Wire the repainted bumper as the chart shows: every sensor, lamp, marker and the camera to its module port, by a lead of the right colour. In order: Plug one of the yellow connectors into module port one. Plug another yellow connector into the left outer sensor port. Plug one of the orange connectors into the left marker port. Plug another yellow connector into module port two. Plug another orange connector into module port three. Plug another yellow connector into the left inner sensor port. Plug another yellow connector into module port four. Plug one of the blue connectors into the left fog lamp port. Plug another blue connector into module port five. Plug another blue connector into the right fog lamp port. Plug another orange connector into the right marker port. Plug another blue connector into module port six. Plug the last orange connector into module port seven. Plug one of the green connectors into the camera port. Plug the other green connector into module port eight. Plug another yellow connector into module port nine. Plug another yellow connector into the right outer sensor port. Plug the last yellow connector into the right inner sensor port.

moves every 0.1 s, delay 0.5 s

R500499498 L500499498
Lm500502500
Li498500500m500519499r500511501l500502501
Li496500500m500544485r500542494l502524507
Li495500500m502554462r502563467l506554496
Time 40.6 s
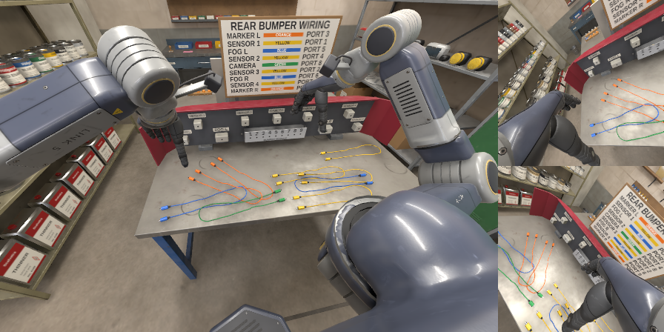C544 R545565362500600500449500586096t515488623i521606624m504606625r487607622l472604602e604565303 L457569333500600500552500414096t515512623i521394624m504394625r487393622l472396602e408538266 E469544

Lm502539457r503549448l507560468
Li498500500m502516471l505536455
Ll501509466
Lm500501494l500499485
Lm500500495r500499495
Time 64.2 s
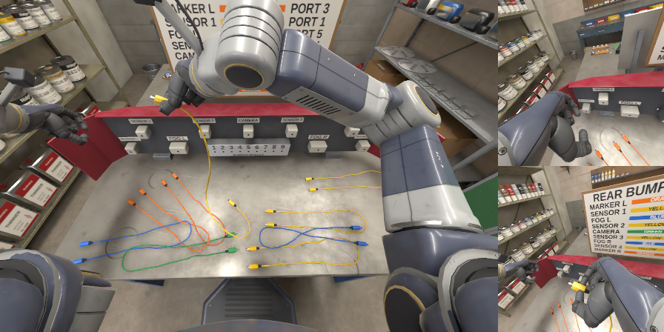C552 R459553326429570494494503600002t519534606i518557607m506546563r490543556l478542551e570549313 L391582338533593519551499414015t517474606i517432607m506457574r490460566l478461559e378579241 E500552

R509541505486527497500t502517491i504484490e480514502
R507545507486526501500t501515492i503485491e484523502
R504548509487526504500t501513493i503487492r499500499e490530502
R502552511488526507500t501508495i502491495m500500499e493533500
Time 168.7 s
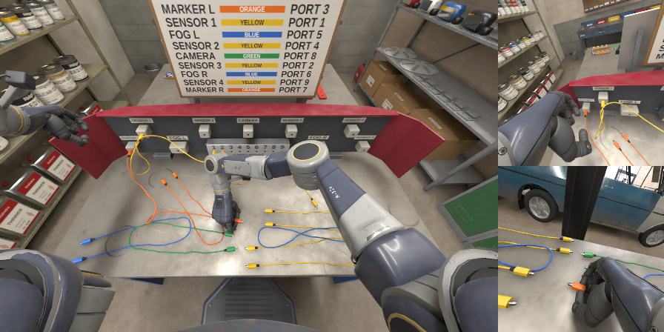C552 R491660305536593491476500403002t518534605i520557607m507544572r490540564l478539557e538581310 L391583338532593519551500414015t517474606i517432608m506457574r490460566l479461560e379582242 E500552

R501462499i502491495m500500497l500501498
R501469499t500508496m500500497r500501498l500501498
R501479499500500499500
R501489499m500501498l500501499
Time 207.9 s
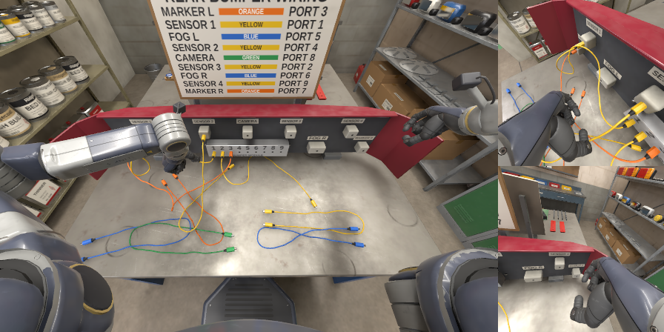C552 R611585340467593519549500587016t517525606i517568607m507544574r490540566l479539559e629555231 L449620341533589531594470487015t517474606i517432608m507456574r490460566l479461560e391559288 E500552

L494513481502504506500
L497507489501502504500
L498503495
hold
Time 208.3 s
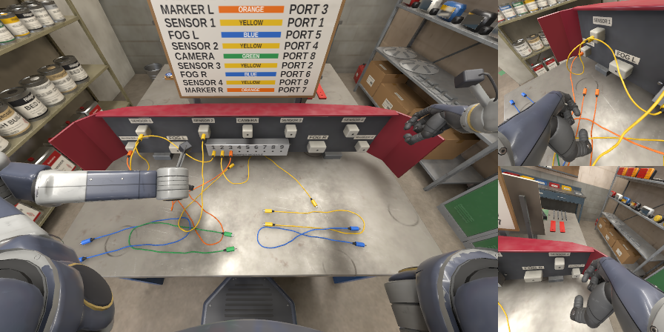C552 R611584340467593518549500587016t517525606i517568607m507544574r490540566l479539559e629554231 L443632324518592534596491472015t517474606i517432608m507456574r490460566l479461560e389561285 E500552

hold
hold
L501506501500501500500
L502514504500502500500
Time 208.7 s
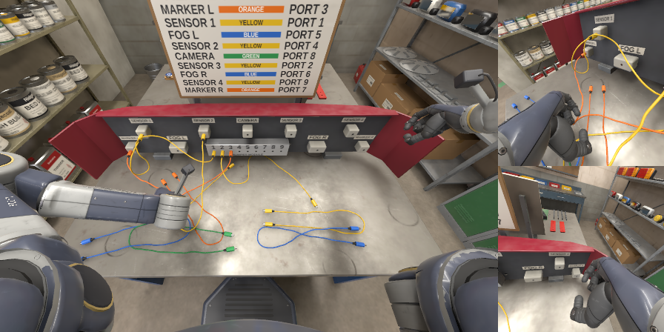C552 R611584340467593519549500587016t517525606i517568607m507544574r490540566l479539559e629554231 L441637317512592536594500467015t517474606i517432608m507456574r490460566l479461560e390563286 E500552

L503523506500503500500
L504529507500504500500
L505530507500504500500
L504528506500503499500e506518502
L502524503
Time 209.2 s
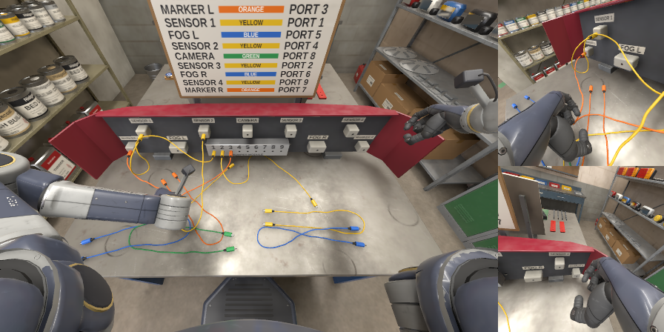C552 R611584340467593519549500587016t517525606i517568607m507544574r490540566l479539559e629554231 L441639318512593536594500466015t517474606i517432608m507456574r490460566l479461560e391564287 E500552

L500519501500501500500
L500514500
L500510499
hold
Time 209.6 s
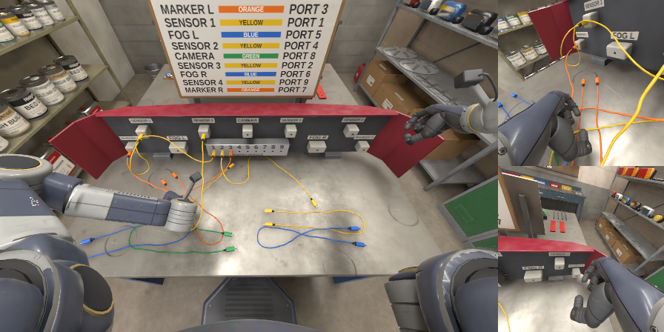C552 R611584340467593519549500587016t517525606i517568607m507544574r490540566l479539559e629554231 L443649320514593535593500462015t517474606i517432608m507456574r490460566l479461560e394569290 E500552

L499503499
hold
hold
Lt500496501i500505501
